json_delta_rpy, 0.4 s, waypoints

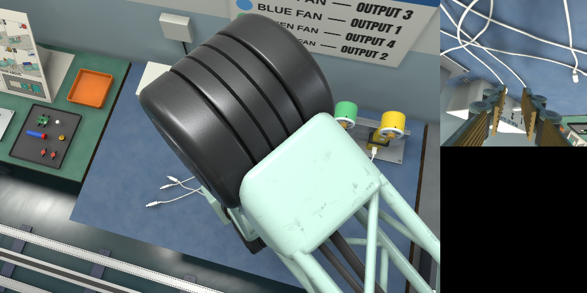R 665 -545 90, 52 -55 -65, 70 71 -4, 28. Base. Camera 480 -255 1060, 15 -31 -94, -97 -21 -9

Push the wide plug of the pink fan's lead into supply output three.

{"arm": {"position": {"x": 76.6, "y": 68.6, "z": -21.2}, "rotation": {"roll": 4.0, "pitch": 0.6, "yaw": 30.0}}}
